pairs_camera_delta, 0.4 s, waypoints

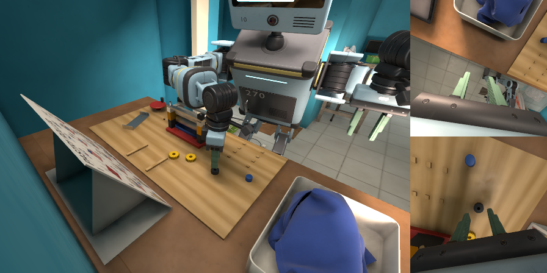R 33 72 615, -2 83 55, -19 54 -82, 39. L 423 -10 524, -2 83 56, -86 -29 41, 39. Base. Camera 470, 2 -83 -55

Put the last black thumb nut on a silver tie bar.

R: position x=-1 y=+36 z=+24 rotation rx=+0.5 ry=-0.2 rz=-0.4 | L: position x=+0 y=+0 z=+0 | base forward=+0 left=+0 turn_left=+0.0
